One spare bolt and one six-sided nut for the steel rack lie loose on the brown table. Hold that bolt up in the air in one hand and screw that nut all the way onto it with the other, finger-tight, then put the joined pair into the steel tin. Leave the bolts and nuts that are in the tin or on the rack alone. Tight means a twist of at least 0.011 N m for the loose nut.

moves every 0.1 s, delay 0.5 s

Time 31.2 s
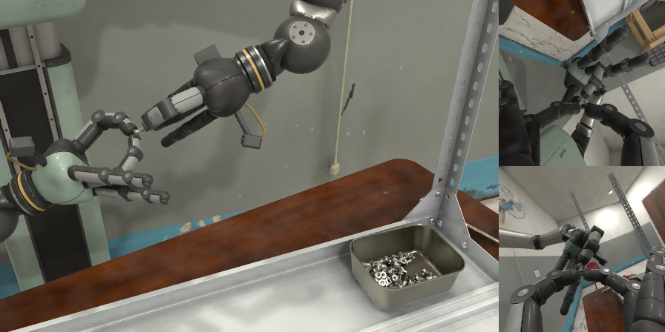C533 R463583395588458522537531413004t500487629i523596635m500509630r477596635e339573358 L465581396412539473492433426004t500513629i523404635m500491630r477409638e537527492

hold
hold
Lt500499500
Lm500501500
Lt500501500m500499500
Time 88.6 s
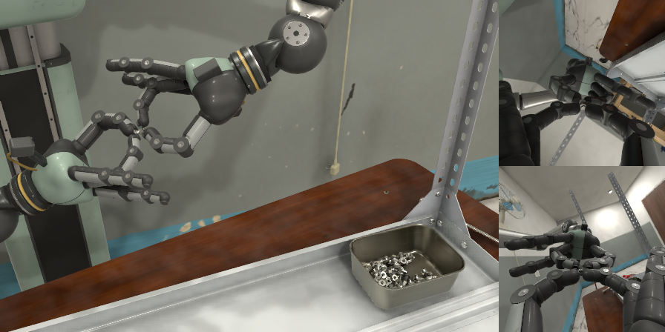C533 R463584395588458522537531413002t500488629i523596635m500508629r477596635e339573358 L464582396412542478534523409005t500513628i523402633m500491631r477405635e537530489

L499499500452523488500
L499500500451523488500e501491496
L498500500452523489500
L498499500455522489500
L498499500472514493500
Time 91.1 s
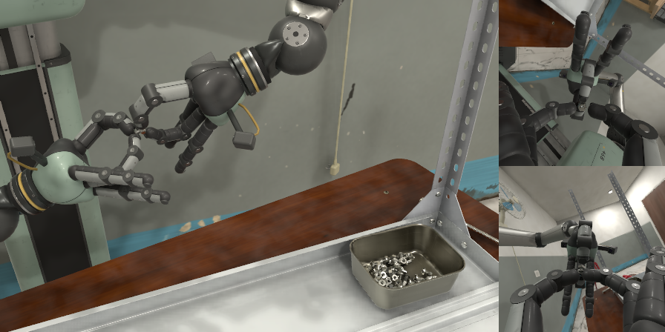C533 R463583395588458522537531413003t500488629i523596635m500508630r477596635e339572358 L464583396412542478491440421014t500517629i523399631m500485631r477398630e537526488

L499499500548477511500
L499499500549476512500
L498499500549476511500e499504499
L498500500549477511500
L499499500548477512500
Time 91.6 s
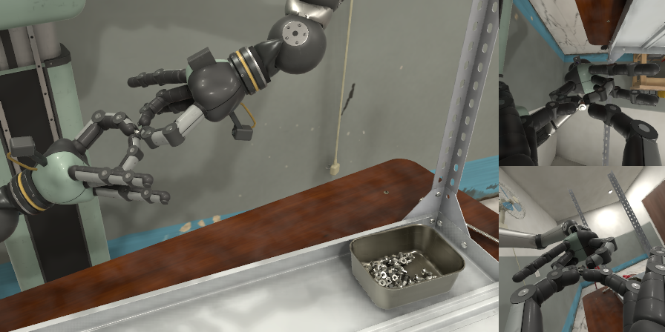C533 R463583395588458522537531413003t500488629i523596635m500508630r477596635e339573358 L464582396412543478536528411014t500517629i523399631m500485631r477398629e537529488

L499500500549476512500
L499499500548477511500
L499499501547478511500e500503497
L499499500548477511500
L499499500549476511500
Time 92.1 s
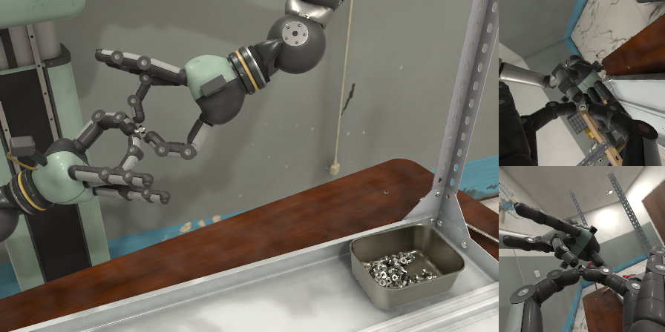C533 R463583395588458522537531413003t500488629i523596635m500508630r477596635e339573358 L464582396412542478545589490014t500517629i523399631m500485631r477398629e537532488

L499500501545478510500
L499500501528486507500
L499499500510495503500
hold
hold
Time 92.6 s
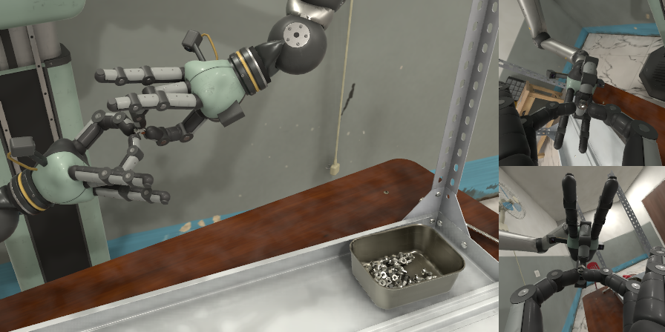C533 R463583395588458522537531413003t500488629i523596635m500508630r477596635e339573358 L464582395412543478510561578014t500517629i523399631m500485631r477398629e536535489

Lt500498500i500498498m500502500
Lt500495500m500505500
hold
Lt500496500i500498498m500505500
Lt500501500m500505500
Lt500501499m500501499
L498499501497502499500t500499499i500499499m500502499r500502502
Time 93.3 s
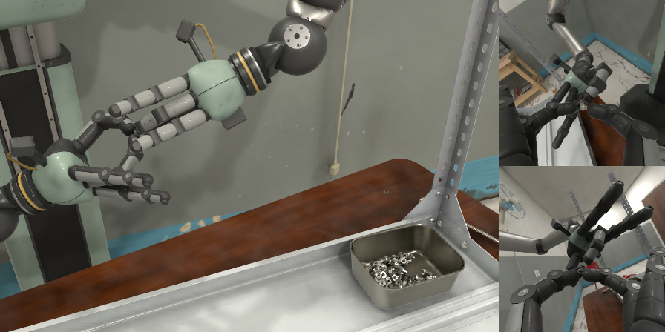C533 R463583395588458522537531413003t500488629i523596635m500508630r477596635e339573358 L464582395412542478500548588013t500516629i523399631m500486631r477398629e536537489

L498499501480510495500i500500499m500501499
L498499501461519491500t500497499i500501500m500502499r500503503
L499499501453522489500r500504504e502492498
L499499501451523488500t500498499i500498499r500505504
L498499501452523488500r500504503
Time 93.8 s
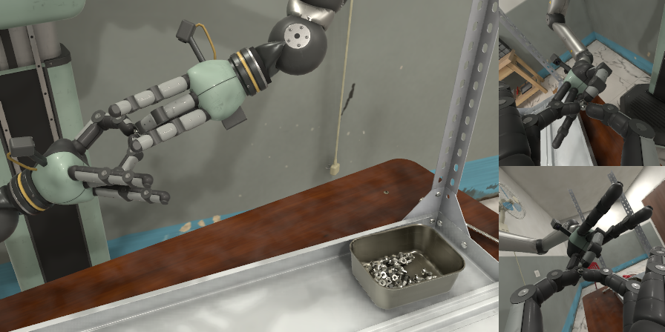C533 R463583395588458522537531413003t500488629i523596635m500508630r477596635e339573358 L464582395412542478502549587006t500515629i523400632m500491631r477398629e536536489

L498500501451524488500r500501501
L499500501452523489500r500501501
L499500501452523489500i500501501
L499499501451523488500r500499499e501492499
L499499501452523488500
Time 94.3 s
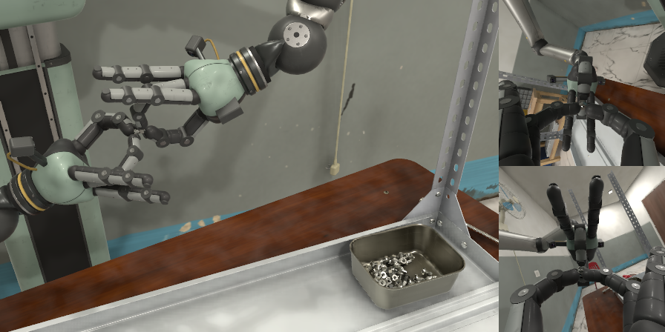C533 R463583395588458522537531413003t500488629i523596635m500508630r477596635e339573358 L464582396412542478540590514005t500513629i523403634m500491630r477404635e536533489

L499500501453523489500t500499500i500500499r500499499
L499500501452523489500r500501501
L499500500451523488500
L499500500451523488500e501491497
L498499500452523489500r500499499
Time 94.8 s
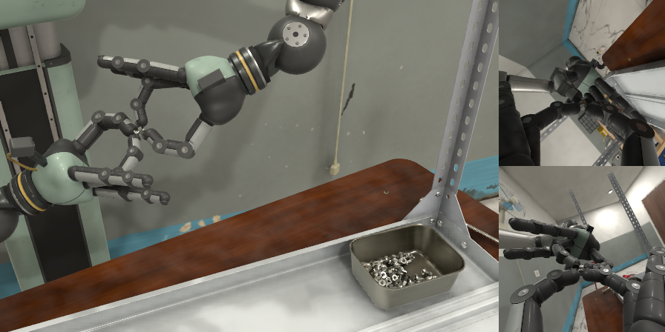C533 R463583395588458522537531413003t500488629i523596635m500508630r477596635e339573358 L464582396412542478545556430005t500513628i523402634m500491630r477404635e537530489

L498499500452524489500
L499499500452523488500
L499500500451523488500r500501500
L498499501451523489500r500502501
L498499501455522490500
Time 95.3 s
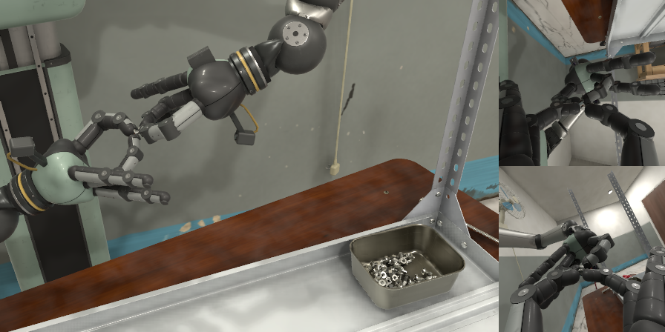C533 R463583395588458522537531413003t500488629i523596635m500508629r477596635e339573358 L464582396412542478503458409005t500513628i523406637m500490631r477404635e537526488

L498499501472514493500
Li500496497
L499499500i500499499m500501500
Lt500501500i500501500m500499500
Li500501501
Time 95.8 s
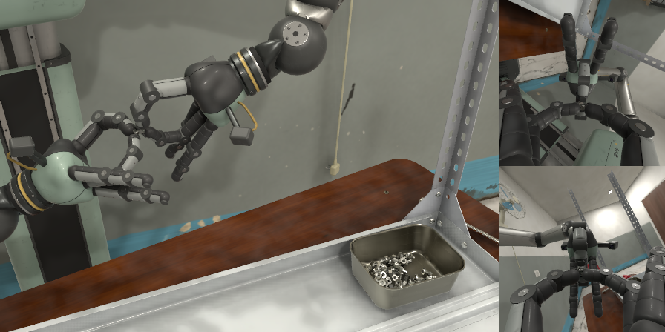C533 R463583395588458522537531413003t500488629i523596635m500508630r477596635e339573358 L464582396412542478464410475005t500513628i523406637m500490631r477405635e537524488

Lt500502500i500503502m500499500
Lt500502500m500499500
Lt500504500i500501500m500496500
Lt500502500m500496500
Li500494496r500499500
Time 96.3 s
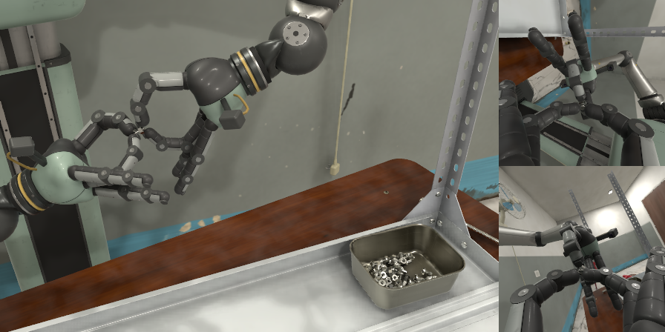C533 R463583395588458522537531413003t500488629i523596635m500508630r477596635e339573358 L464582396412542478458409493006t500513628i523407637m500490631r477405635e537524487

Lt500501500m500498500r500496497
L499500501503498501500i500490493r500495496
L498500501520490505500i500494496r500496497e501500498
L498499501538482509500i500495496
L499498501546478510500i500496496
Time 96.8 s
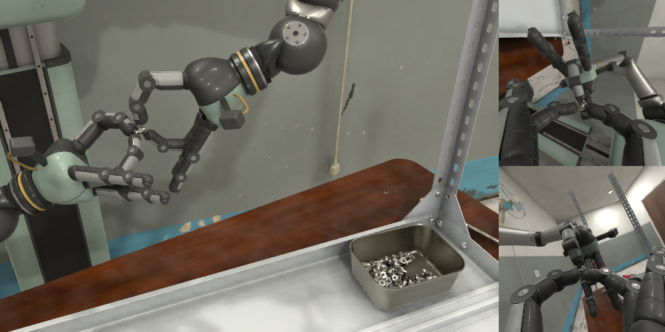C533 R463583395588458522537531413003t500488629i523596635m500508630r477596635e339573358 L464582396412542478458409493012t500516629i523412640m500486631r477405635e537524487

L499499501548477511500i500494495r500497498
L499499501549476512500
L499499500548477511500
L498499501549477511500
L498499501549477511500r500499499e499503499
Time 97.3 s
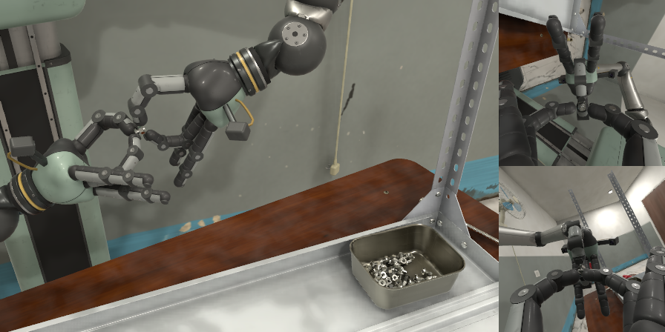C533 R463583395588458522537531413003t500488629i523596635m500508630r477596635e339573358 L464582396412542478476421444014t500517628i523402633m500485631r477399631e537525488

L499499500548477511500
L499499500548477511500
L499499501548477511500
L499499500548476511500r500498498
L499499500548477511500
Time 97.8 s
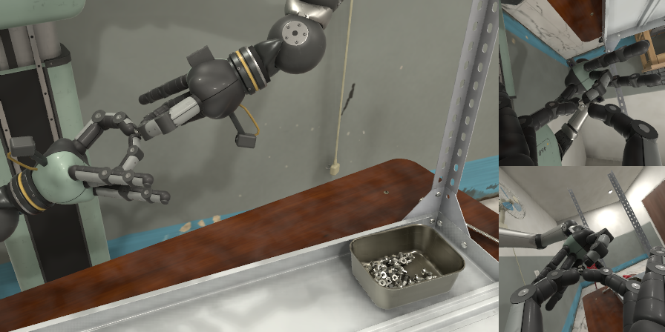C533 R463583395588458522537531413003t500488629i523596635m500508630r477596635e339573358 L463582396412542478520491402014t500517628i523397629m500485631r477399630e537528489

L499499500549477512500e499504498
L499500500548477512500
L499499500549476511500
L499499500549476511500
L498499500549477511500
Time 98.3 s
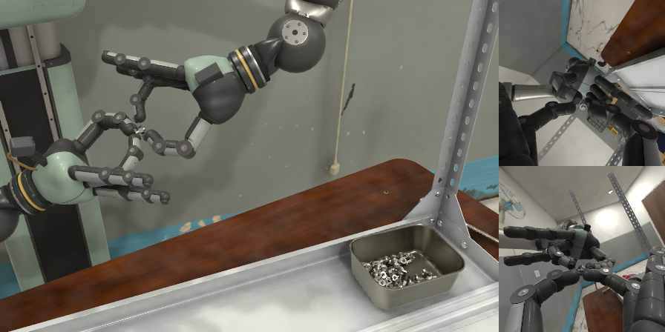C533 R463583395588458522537531413003t500488629i523596635m500508630r477596635e339573358 L464582396412543478548573451014t500517628i523397629m500485631r477399631e537532489

L499500500548477511500e499504497
L499500500544478510500
L499500501527487507500
hold
L499499501501499500500
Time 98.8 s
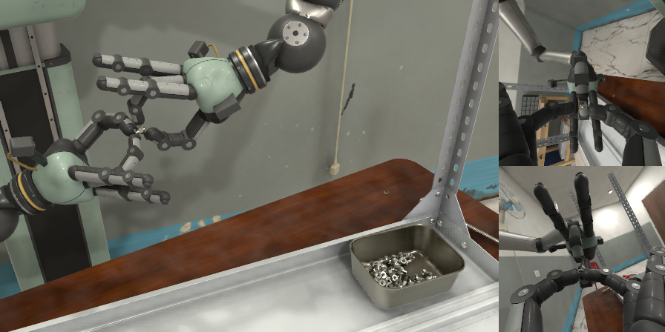C533 R463583395588458522537531413003t500488629i523596635m500508630r477596635e339573358 L464582396412542478527583549014t500517628i523397629m500485631r477399631e536535489

hold
hold
Lt500499501m500502500r500498498
L499499500t500495501m500505500
Lt500495500m500505500
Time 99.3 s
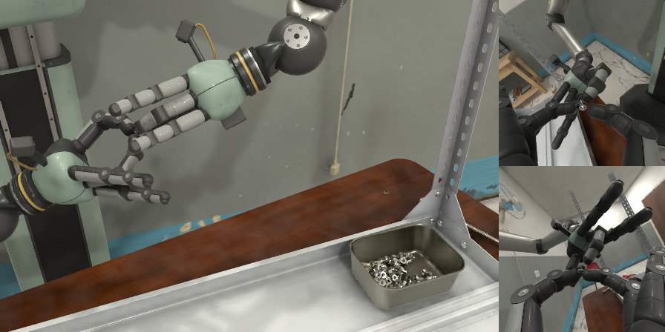C533 R463583395588458522537531413003t500488629i523596635m500508630r477596635e339573358 L464582396412542478501548588014t500517628i523397629m500485631r477399631e536536489

Lt500495500m500505500
Lt500501500m500505500
Lt500501500m500501500
L498499501497502499500t500500498i500501501m500502498r500499499
L498499501480510495500i500503502r500501500
L498499501461519491500t500497499i500503503m500502499r500501501
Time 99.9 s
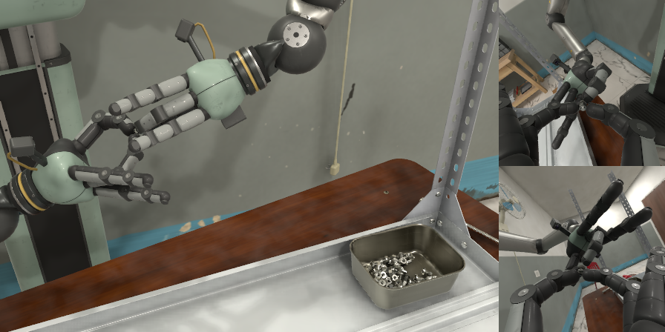C533 R463583395588458522537531413003t500488629i523596635m500508630r477596635e339573358 L464582396412542478501548588006t500513629i523397629m500489631r477400631e536536489

L499499501453522489500
L499499501452523489500t500498500i500504503r500499499e502492497
L498499500452523489500i500502502
L498499500452523489500i500502501
L499500501452523488500i500502501r500501501
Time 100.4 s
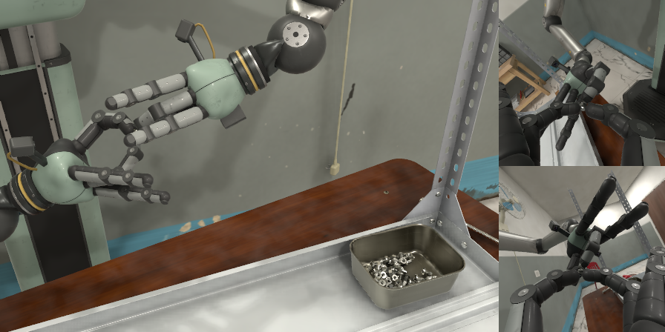C533 R463583395588458522537531413003t500488629i523596635m500508630r477596635e339573358 L464582396412542478517571568006t500514628i523400631m500490630r477403634e536535489

L499500501451523488500i500501501r500502502
L498499501452523489500i500501501r500502501
L498499501452523489500r500500499e502492496
L499500500451523488500i500501500
L499500500451523488500
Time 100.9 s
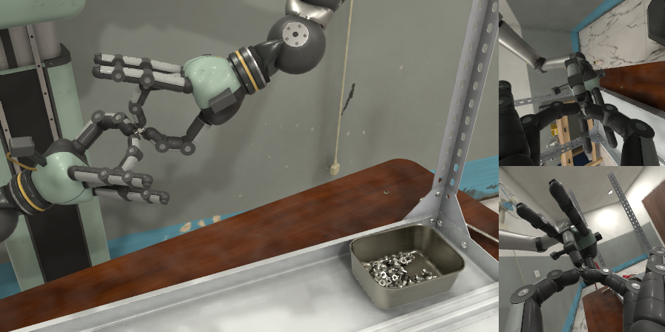C533 R463583395588458522537531413003t500488629i523596635m500508630r477596635e339573358 L464582396412542478547584473005t500513629i523404634m500490631r477402633e537532489

L498500501451524488500i500501500
L498500501452523488500
L499500500452523489500
L499500500452523489500e500493497
L498499500452523488500
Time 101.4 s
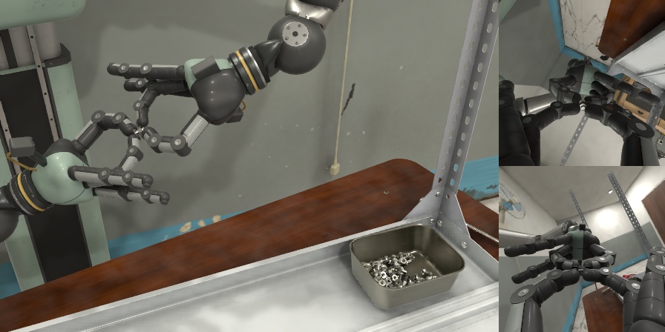C533 R463584395588458522537531413003t500488629i523596635m500508630r477596635e339573358 L464582396412542478530513406005t500513629i523405635m500490631r477406637e537529489

L498499500452523488500
L498499500451524489500
L499500500455522490500
L499500500473513493500
L498499500490504497500i500499500r500496497
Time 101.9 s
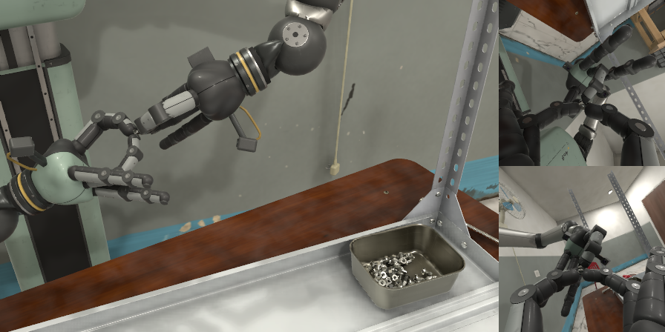C533 R463583395588458522537531413003t500488629i523596635m500508629r477596635e339573358 L464582396412542478483429431005t500513629i523406635m500490631r477406637e537525488

Li500499500m500501500r500499499
Lt500501500i500501500m500499500r500501500
Lr500501501
Lt500502500m500499500
Lt500502500m500498500
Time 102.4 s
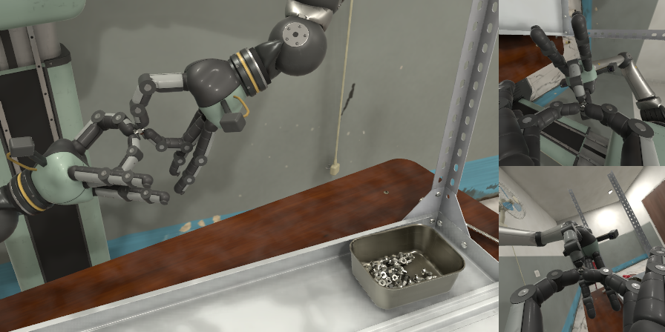C533 R463583395588458522537531413003t500488629i523596635m500508630r477596635e339573358 L464583396412543478458410493005t500513629i523406635m500490631r477406637e537524487

Lt500504500i500499500m500496500
Lt500503500m500496500
Lt500502500i500499500r500498499
Li500496497r500495496
L499500501504499501500i500494496r500493495
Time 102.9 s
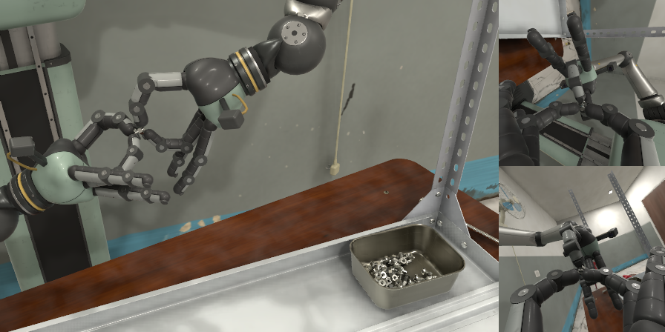C533 R463583395588458522537531413003t500488629i523596635m500508630r477596635e339573358 L464582396412542478458410493007t500514629i523407635m500489631r477408638e537524487

L499499501521490505500i500494495r500493494e500499498
L499499501538481509500i500496497r500495495
L499499501546478511500r500496497
L499499501548477511500i500497497
L499499500548477511500i500498498
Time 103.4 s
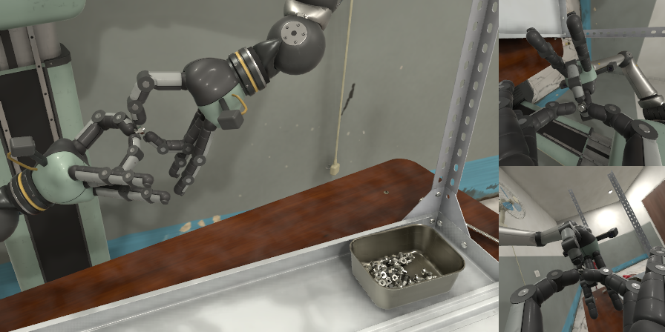C533 R463583395588458522537531413003t500488629i523596635m500508630r477596635e339573358 L463583396412542478459409490014t500517628i523402633m500485631r477403634e537524487

L499499500548477511500
L499499501549477511500i500497497
L498499501548477511500i500497497e499504500
L498499500549476511500
L499499500548477511500
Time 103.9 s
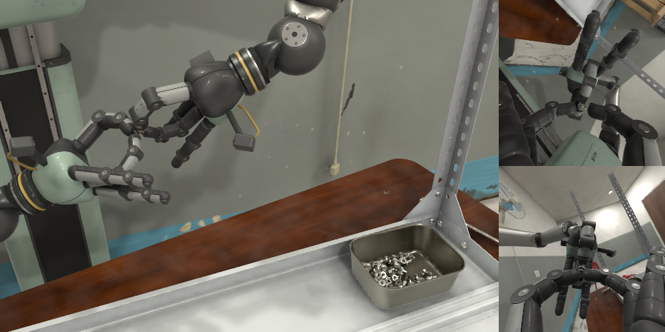C533 R463583395588458522537531413003t500488629i523596635m500508630r477596635e339573358 L463582396412542478491439421014t500517628i523399631m500485631r477399630e537527488

L499499500548477511500
L499499500548477511500
L499499500547477511500e499503500
L499499500547477511500
L499499501549476512500
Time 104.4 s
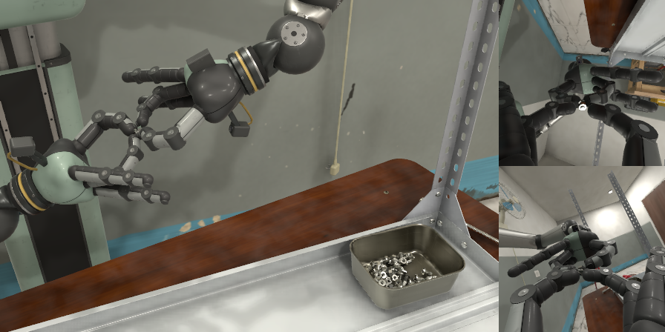C533 R463583395588458522537531413003t500488629i523596635m500508630r477596635e339573358 L463582396412543478536528411014t500517628i523400631m500485631r477398629e537530488

L499500501548477512500
L499499500548477511500
L499499500549477511500
L498499500548477511500e499504498
L498500500545478511500
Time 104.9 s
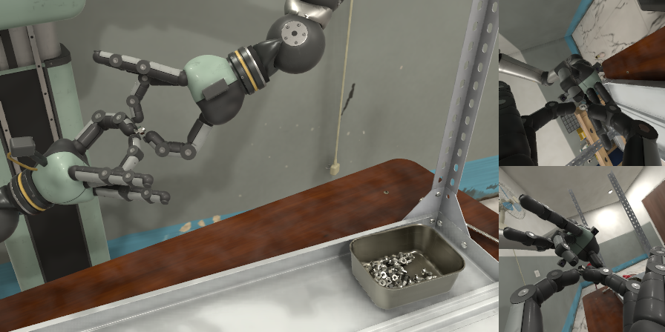C533 R463583395588458522537531413003t500488629i523596635m500508630r477596635e339573358 L463582396412542478543590500014t500517628i523400631m500485631r477398629e537533489

L499500500527487506500
L499499501509496502500
hold
hold
Lt500499501i500498498m500502500
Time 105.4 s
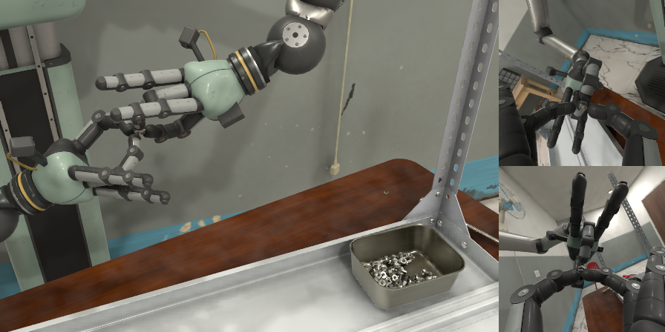C533 R463583395588458522537531413003t500488629i523596635m500508630r477596635e339573358 L463582395412542478505555584014t500517628i523400631m500485631r477398629e536536489

Lt500495501m500505500
Lt500495500m500505500
Lt500495500m500505500
Lt500501500i500497497m500505500
Lt500501499m500501499
L499499500497501499500t500500498i500498498m500502498r500503502
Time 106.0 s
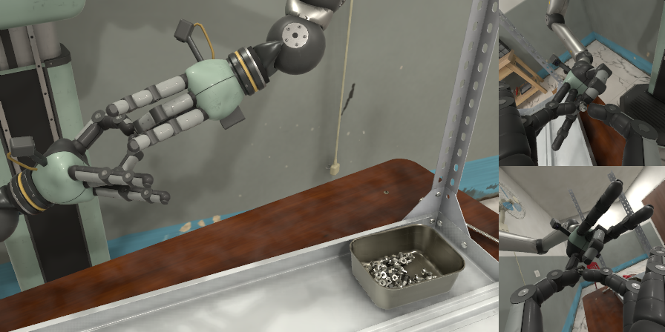C533 R463583395588458522537531413003t500488629i523596635m500508630r477596635e339573358 L463582395412542478501548588010t500515629i523400632m500487631r477398629e536536488

L499500500480510495500t500497498i500499499m500502498r500504503
L499499501461519491500t500497499i500500499m500502499r500505504
L499499501452523489500
L498499501451523489500i500499499r500503503e501491500
L498499501452523489500t500499500
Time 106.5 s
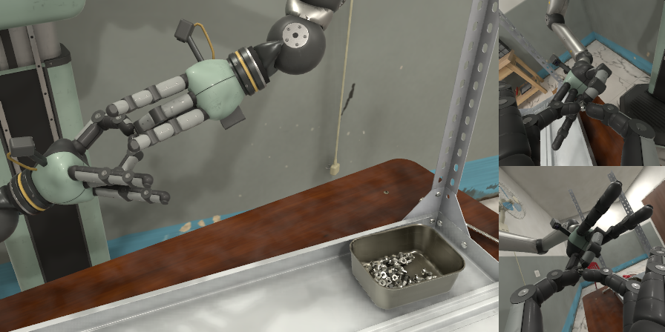C533 R463583395588458522537531413003t500488629i523596635m500508630r477596635e339573358 L463582395412542478502549587007t500515629i523401632m500490631r477398630e536536489

L498499501451523488500
L499500501451523488500
L499500501451524488500r500499499
L499500500451524488500
L499499500451523489500
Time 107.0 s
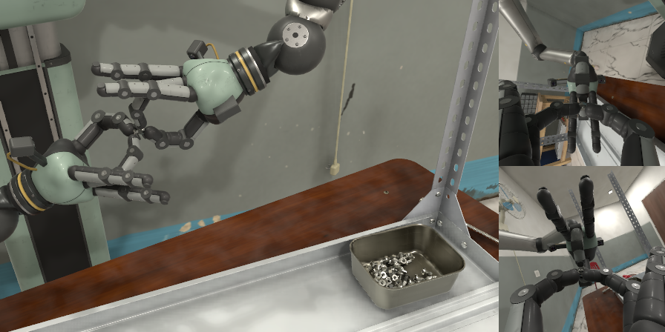C533 R463583395588458522537531413003t500488629i523596635m500508630r477596635e339573358 L463582396412542478542591505005t500513629i523405636m500491630r477404634e536533489

L499499501452523489500r500501501e501492498
L499500501452523488500
L498500500451523488500
L498500500451523489500r500499499
L499499500451523489500r500498498
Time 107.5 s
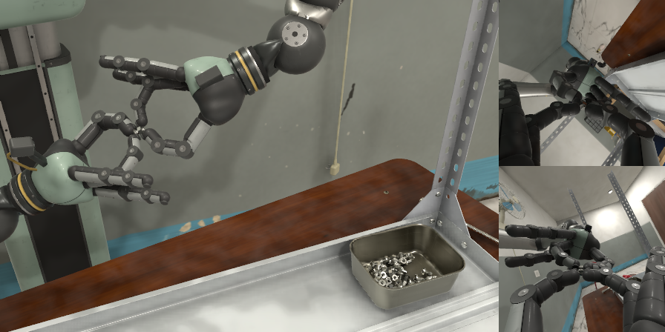C533 R463584395588458522537531413003t500488629i523596635m500508630r477596635e339573358 L464582396412542478540540418005t500513629i523405636m500490630r477403634e537531489

L499500500452523488500e501493496
L499499500451523488500r500501500
L498499500452524488500r500502502
L498499500452524488500
L499499500455521490500
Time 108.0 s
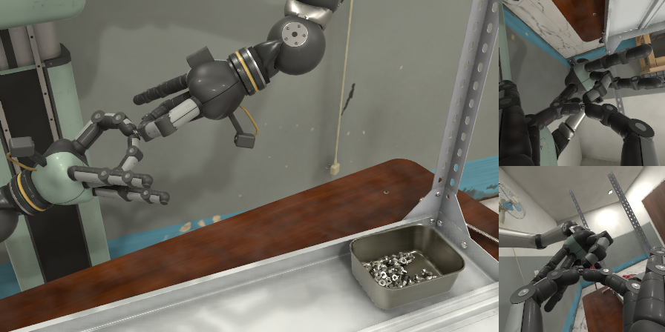C533 R463583395588458522537531413003t500488629i523596635m500508629r477596635e339573358 L464582396412542478498450414005t500513629i523405636m500490630r477403634e537527488

L499499500471513494500r500499499e500494498
Li500498498
L498500501499501499500i500499499m500501500r500499499
Lt500501500i500499500m500499500r500499499
hold
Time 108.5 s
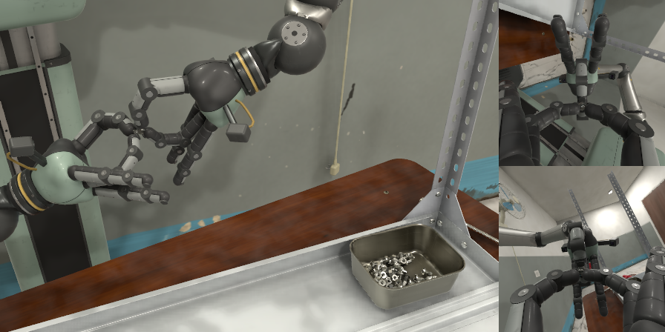C533 R463583395588458522537531413003t500488629i523596635m500508630r477596635e339573358 L464583396412542477459409489005t500513629i523405636m500490630r477404635e537524487

Lt500502500m500498500
Lt500502500i500499500
Lt500504500i500502502m500496500
Lt500502500i500501501
Lt500502500i500497498m500497500r500495496
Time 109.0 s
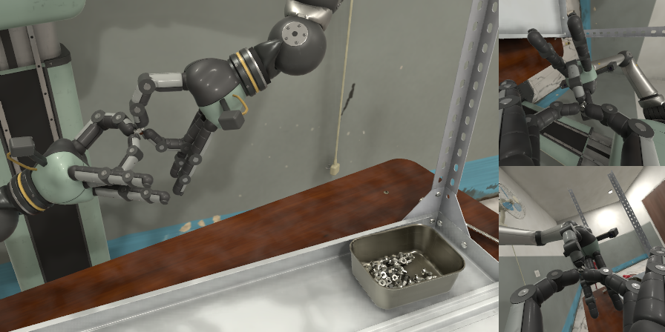C533 R463584395588458522537531413003t500488629i523596635m500508630r477596635e339573358 L464583396412542478458409493006t500513629i523406636m500490630r477407637e538523487

Li500494495r500492494
L499499501503498501500
L499499501521490505500r500493494
L499499501539482509500i500496497
L499499500546478511500
